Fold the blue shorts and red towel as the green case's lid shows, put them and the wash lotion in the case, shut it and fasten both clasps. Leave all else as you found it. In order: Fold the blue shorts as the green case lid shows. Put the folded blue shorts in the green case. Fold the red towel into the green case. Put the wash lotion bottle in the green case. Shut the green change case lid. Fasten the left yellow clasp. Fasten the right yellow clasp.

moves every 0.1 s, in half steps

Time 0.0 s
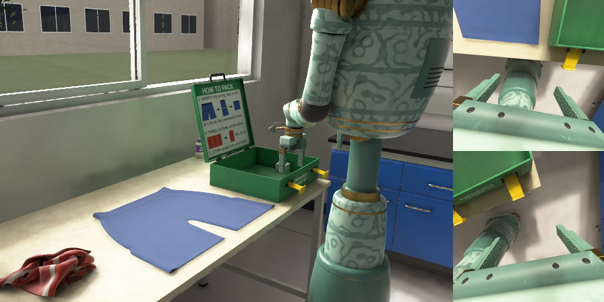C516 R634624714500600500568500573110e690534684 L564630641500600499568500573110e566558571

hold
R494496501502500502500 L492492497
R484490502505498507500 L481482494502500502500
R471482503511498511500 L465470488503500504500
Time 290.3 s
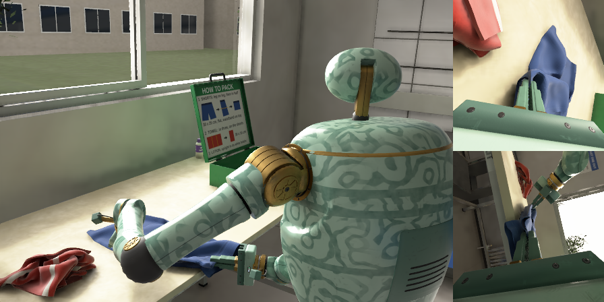C516 R491670541402500519500400500003e616654526 L424665551475575561535448578004e460618449

hold
hold
hold
L500500498500500498516
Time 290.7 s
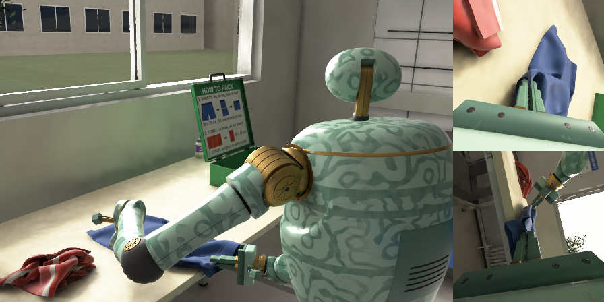C516 R491670541402500519500400500003e616654526 L424666551475575561535448578007e460618449

hold
hold
L502498500
L502498500500500500520
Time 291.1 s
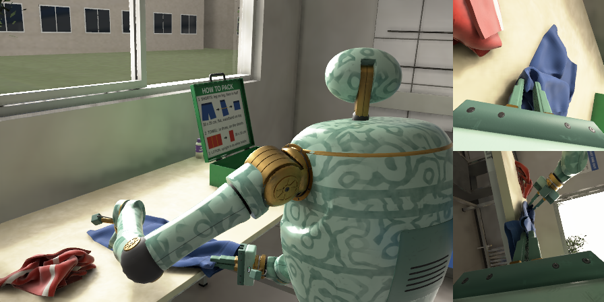C516 R491670541402500519500400500003e616654526 L424666551475576561534448578034e460618449

hold
hold
hold
L500500500500500500505
hold
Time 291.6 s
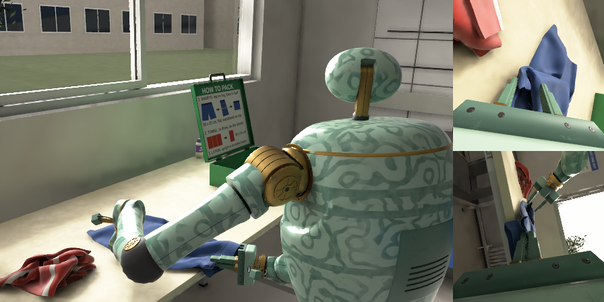C516 R491670541402500519500400500003e616654526 L424666551475576561534448578045e460618449

hold
L502498500
hold
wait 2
L501488492
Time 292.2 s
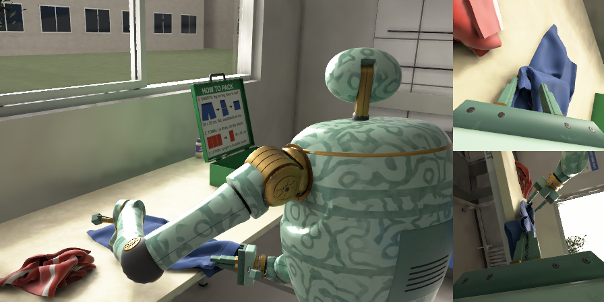C516 R491670541402500519500400500003e616654526 L424666551475576561534448578045e460618449

L502476482500500502504
L504462470
L504452464500502502504
L508452465500504504500
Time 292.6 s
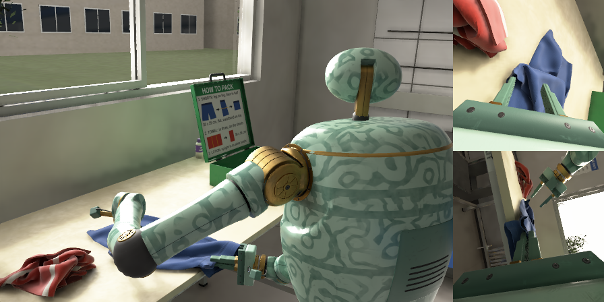C516 R491670541402500519500400500003e616654526 L425657544474575561536449578053e458611442

L514458467497510506509
L522466472493518511500
L529470475488524517508
L531474478486526518500
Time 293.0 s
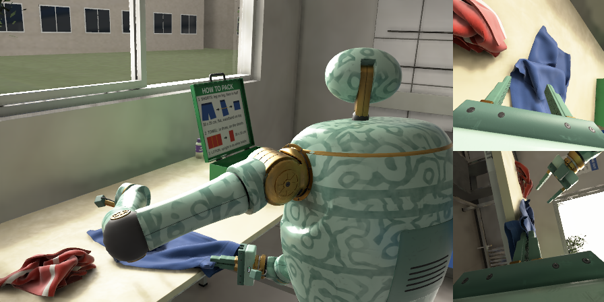C516 R491670541402500519500400500003e616654526 L430650539475576560551458575070e455599436

L531474478488526519508
L531474476488526519500
L533474476488526519508
L533476478488528517500
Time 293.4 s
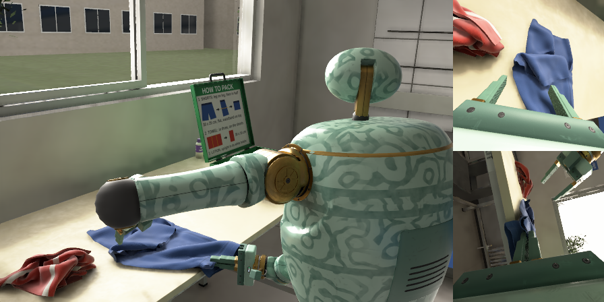C516 R491670541402500519500400500003e616654526 L437645534476578557569473567086e453581434

L533476478486528516508
L531474476486526516500
L531474476488526519507
L533478480488528517500
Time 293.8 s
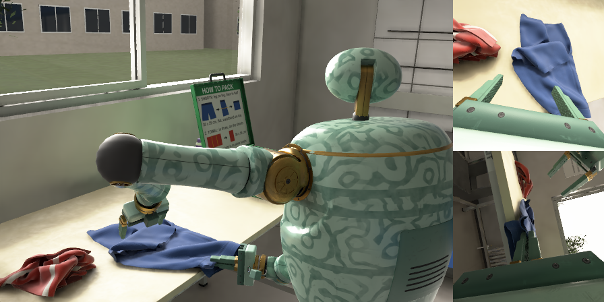C516 R491670541402500520500400500003e616654526 L443640530476580555582487555101e454561436

L534480484488528515500
L537484490490530513500
L541486497491532511504
L542490499491532509500
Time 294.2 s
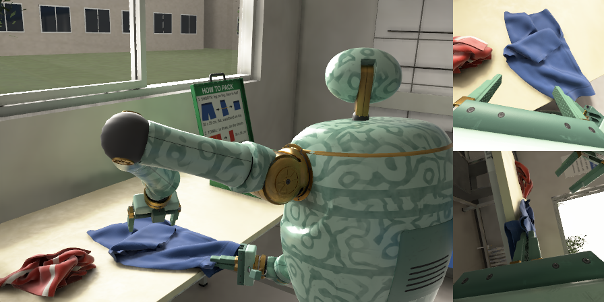C516 R491670541402500520500400500003e616654526 L452636527481583553594501533105e456552438

L542490499491532509500
L542490499491532509500
L542490499491532509504
L542490499491532507500e512456532
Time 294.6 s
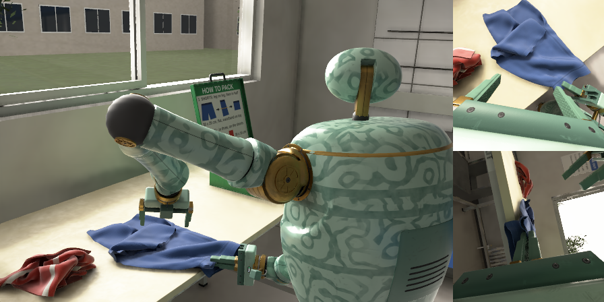C516 R491670541402500520500400500003e616654526 L461634527488585551599509509109e457545442

L540490501491532507500e514454534
L534492500493526507500e511466528
L524494499495518505500
L512496497498510502500
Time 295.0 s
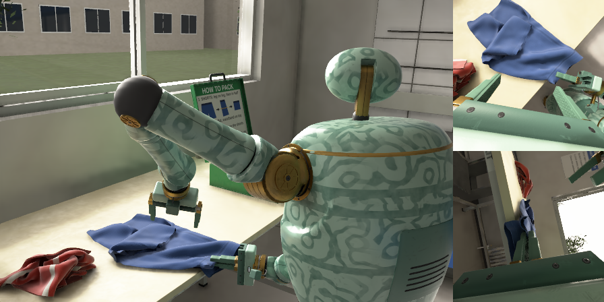C516 R491670541402500520500400500003e616654526 L467633527492587549599514492109e460537448

hold
hold
hold
L502498502
R502498502 L501498504 B500500502
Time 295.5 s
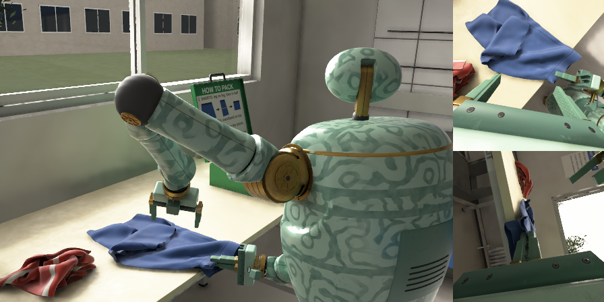C516 R491670541402500519500400500003e616654526 L467633527493587549599513491109e460536448

R503500506500502500500 L503500508 B500500504
R505500509 L503500510500502500500 B499500506
R506500513500504500500 L504500513500504500500 B499500508
R508498515500504500500 L506498517500504500500 B499500510
